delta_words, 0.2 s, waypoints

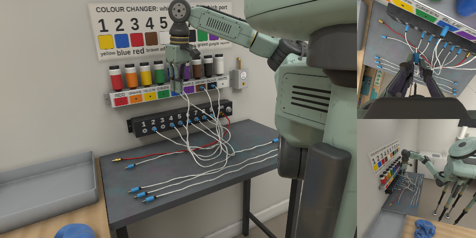R -14 144 759, -11 99 10, 70 0 71, 12. Base. Camera 416, -3 33 94, 100 8 0

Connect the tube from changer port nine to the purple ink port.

R right 44 away 33 cw 10 close 12 B500500500
